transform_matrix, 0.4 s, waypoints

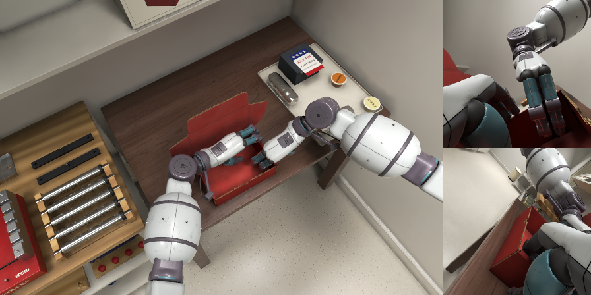R 598 -244 782, 25 11 -96, -1 99 11, 26, tips 21 37 153, 30 84 154, 7 83 154. L 656 -198 811, 6 -64 -77, -9 76 -64, 78, tips 21 -9 153, 30 -107 155, 6 -108 155. Base. Camera 263 86 1754, 42 -20 -89, -51 -86 -5
right matrix: -0.969 -0.008 0.246 0.598 0.019 0.994 0.106 -0.244 -0.245 0.108 -0.963 0.782; gripper: 0.026; thumb: 0.021 0.037 0.153; index: 0.030 0.084 0.154; middle: 0.007 0.083 0.154
left matrix: -0.994 -0.088 0.059 0.656 -0.106 0.764 -0.636 -0.198 0.011 -0.639 -0.769 0.811; gripper: 0.078; thumb: 0.021 -0.009 0.153; index: 0.030 -0.107 0.155; middle: 0.006 -0.108 0.155
base: 0.000 0.000 0.000

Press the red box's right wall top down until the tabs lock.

right matrix: -0.969 -0.008 0.246 0.598 0.019 0.994 0.106 -0.244 -0.245 0.108 -0.963 0.789; gripper: 0.033; thumb: 0.021 0.031 0.153; index: 0.030 0.085 0.154; middle: 0.006 0.085 0.154
left matrix: -0.994 -0.092 0.055 0.657 -0.106 0.779 -0.618 -0.194 0.014 -0.621 -0.784 0.822; gripper: 0.075; thumb: 0.021 -0.011 0.153; index: 0.030 -0.105 0.155; middle: 0.006 -0.105 0.154
